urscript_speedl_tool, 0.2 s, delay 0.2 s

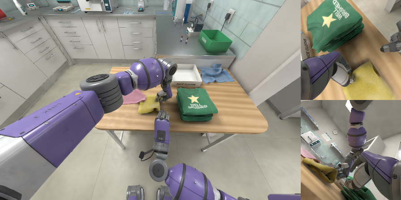R 62 440 249, 28 41 87, -8 -89 45, 16, tips 15 25 124, 15 69 125, 6 44 74, -10 40 66. L 45 479 375, -59 81 -3, -81 -59 -5, 0, tips 16 -37 124, 16 -56 124, 6 -45 62, -11 -43 55. Base. Head 0 52. Camera 1309, 0 78 62, 100 0 0

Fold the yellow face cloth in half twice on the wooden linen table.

speedl(in_tool([0.000, 0.000, 0.000, 0.00, 0.00, 0.00]), a=5) # right
rq_move(211) # right
set_thumb([0.000, 0.000, 0.000]) # right
set_index([0.000, 0.000, 0.000]) # right
set_middle([0.000, 0.000, 0.000]) # right
set_ring([0.000, 0.000, 0.000]) # right
speedl(in_tool([-0.002, 0.014, -0.001, 0.00, 0.00, 0.00]), a=5) # left
rq_move(234) # left
set_thumb([0.000, 0.025, 0.005]) # left
set_index([-0.006, -0.021, 0.006]) # left
set_middle([0.000, 0.003, 0.023]) # left
set_ring([0.001, 0.006, 0.022]) # left
set_base([0.000, 0.000, 0.00])
set_head([0.00, 0.00])
